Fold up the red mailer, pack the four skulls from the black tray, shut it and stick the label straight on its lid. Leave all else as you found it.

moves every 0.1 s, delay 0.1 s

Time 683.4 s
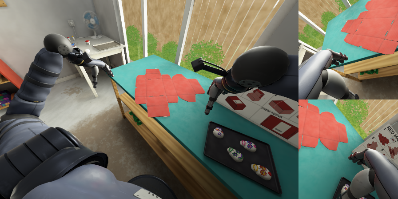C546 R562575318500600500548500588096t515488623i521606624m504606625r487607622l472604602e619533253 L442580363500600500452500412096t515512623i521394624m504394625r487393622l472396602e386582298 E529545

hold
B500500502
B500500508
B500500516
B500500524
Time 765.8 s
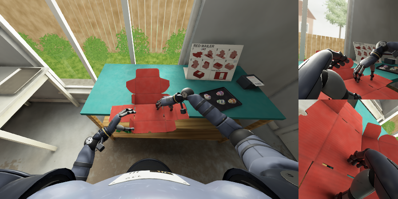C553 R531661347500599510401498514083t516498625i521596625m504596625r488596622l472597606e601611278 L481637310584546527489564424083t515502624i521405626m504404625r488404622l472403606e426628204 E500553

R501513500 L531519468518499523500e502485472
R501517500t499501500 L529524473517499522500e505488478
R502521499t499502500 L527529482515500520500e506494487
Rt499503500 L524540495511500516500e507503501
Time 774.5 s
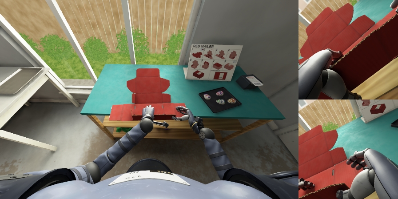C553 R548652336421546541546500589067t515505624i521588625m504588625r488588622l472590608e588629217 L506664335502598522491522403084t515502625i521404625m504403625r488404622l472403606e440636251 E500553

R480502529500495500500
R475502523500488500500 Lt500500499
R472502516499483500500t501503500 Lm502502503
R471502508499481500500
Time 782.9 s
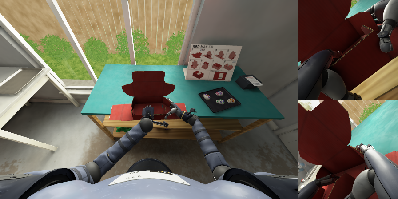C553 R526653347400508498498501600096t520463605i521631606m504631608r487631604l471622587e581633248 L506665336502598522490522403084t515502624i521404625m504402626r488404622l472403606e440636253 E500553

Rt490503502i499496502l498503496
Rt489503502 Lm502509502
R498519503t489503502l497505493 L500514501
Rl497505494 L500508501
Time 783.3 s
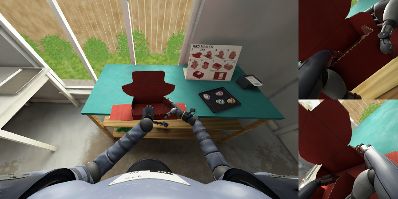C553 R526653347400508498498501600096t518463606i521631606m504631608r487631604l471623586e582633248 L506664336502598522490522403084t515502624i521404625m504402626r488404622l472403606e440636253 E500553

Rt490503502i498495503 L500502502m501510501
Rt490503501l497504494 L501496502494501500500m500511500e497498511
L501496505e494496516
L501498510m499498499e494496516
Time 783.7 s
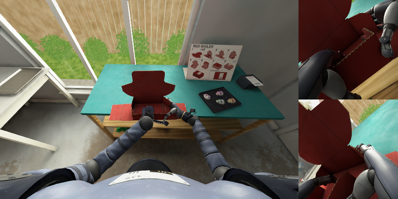C553 R526653346400509499499500600096t514464606i521630606m504631608r487631604l470625583e582633247 L506662335502599517490517402079t515502624i521404625m505411627r488404622l472403606e440635254 E500553

Rl497504494 L501503510498502500500m499493499
Rt494503502 L501508508
L500512506t501500500
Ri499495504l497503496 L500515504m500498499
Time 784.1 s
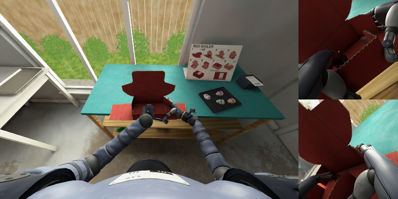C553 R526653346400509499499500600096t512464606i521630606m504631608r487631604l470626582e582633247 L506662337502599516488516402082t514502624i521404625m504406626r488404622l472403606e438634259 E500553

Rt497502502 L500516503
L500520502
Rt498502502l497502496 L500520502
Rt499502502l497502497 Lt500501500m500499503
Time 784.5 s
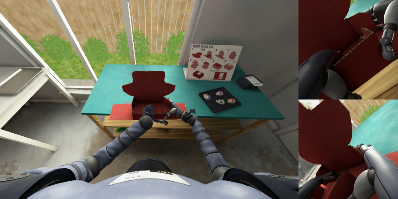C553 R526653347400509500499499600096t512464606i521631606m504631608r487631604l470626582e581633248 L507665338503598519489519403083t515502624i521404625m504405623r488404622l472403606e438634258 E500553

Ri499494505l497502497 Li499501501m501499504
Rt499502501m500499500l496503495
Rt499502501i499493505l497502497 Lm501499504
R500512503t500502501 Lt500499500m501499504
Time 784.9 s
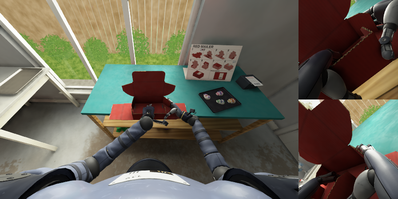C553 R526653347400509499499499600096t513464606i520631607m504631608r487631604l470625582e581633248 L507664338503598521489521403084t515503624i521404626m503405623r488404622l472403606e438634257 E500553

R500505503l496504495 Li500501500
R501498503t501502502i500493504l497503496 Lm501498504
R501492503l497501498 Lm502497504
R500492503t503501501 Lm502496504
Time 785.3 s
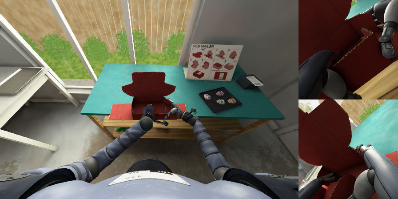C553 R526651346400507499499502600096t512464606i519628608m504630608r487631604l468629578e582633245 L507664337503598521489521403081t515502624i521405626m503407624r488404622l472403606e438634255 E500553

Rt503501501i502496502l500497504 Lm502495504
Rt503501501i503497502 Lm502494504
Rt503501501l502498504
Ri503498502 Li500499500m502493504
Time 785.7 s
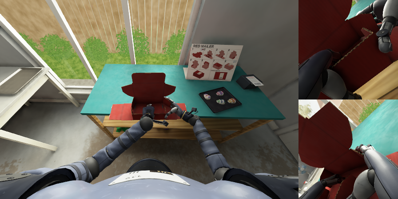C553 R527650346400504499499503600096t514464607i520627608m504630608r487631604l467626582e582633245 L506664337503598521489522403081t515502624i521405626m504407625r488404622l472403606e438634255 E500553

Rt502500500i502498501l502498502 Lm502492504
Ri502499501
R498504503t502500500l501499501 Lt499500500m502491503
R498507504i502499501l501501499
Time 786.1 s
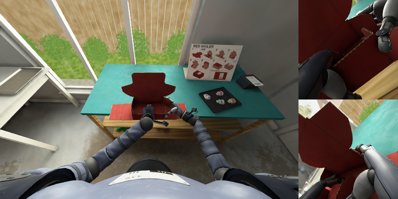C553 R527650346400504499499503600096t515464606i521629608m504630608r487631604l469624584e582633245 L506664337503598522489522403082t515502624i521404626m504407626r488404622l472403606e438634256 E500553

R498510504l501501498 L499520502m503490502
R498512503t499501501l501500500
R498513503i498498501 Lm503490502
R498515503t497501501l500500499 Lt500500501
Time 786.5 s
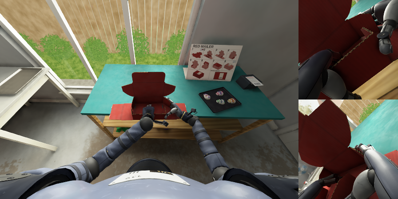C553 R526652346400504499499502600096t518463606i524629607m504630608r487631604l470625583e581634247 L506664337502598522489522403083t514502624i521404626m504405626r488404622l472403606e438635256 E500553

R498518504i497498501l500499501
R499521504t496501500i497498501l500498502 Lt501500500
R499521504t495501500i497498501l500500501 Lt501499500m501495501
Rt494502501l500499502 Lt501486501i500506501m500503500
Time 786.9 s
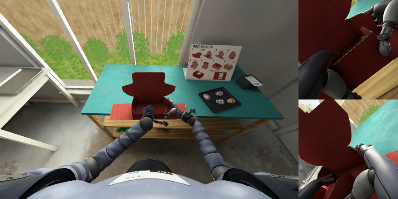C553 R526653347400507500500500600096t519463606i522630607m504630608r487631604l470623585e581634248 L506664338503598521489522403084t515502625i521404626m504403626r488404622l472403606e438635257 E500553

Rt493502501i497498501l499497503 Lt501473500i500514501m500508500
Rt492502501 Lt501470499i500516501m500510501
Rt493502501l499497503 Lt499512498i501498499m501500501
Rt493502501i499498502l498498502 Lt499516498i501497499m501500502
